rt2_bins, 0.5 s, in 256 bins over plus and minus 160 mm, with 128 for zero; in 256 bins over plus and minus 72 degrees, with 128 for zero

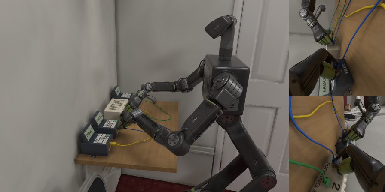R 555 -189 53, 70 2 -71, -4 100 -1, 1, tips 22 39 122, 16 65 126, 6 45 63, -10 43 56, -22 41 51. L 559 -14 55, 67 -15 -72, 10 99 -11, 1, tips 17 -37 123, 16 -60 126, 6 -45 63, -10 -43 56, -22 -42 51. Base. Camera 297 1283 757, 9 -93 -36, -99 -10 1

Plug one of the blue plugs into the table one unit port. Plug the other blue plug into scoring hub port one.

0 127 128 128 128 128 127 255 123 127 128 128 120 125 128 127 133 128 126 132 128 126 132 128 128 128 128 128 128 255 127 135 134 125 121 136 128 128 128 128 128 128 128 128 128 128 128 128
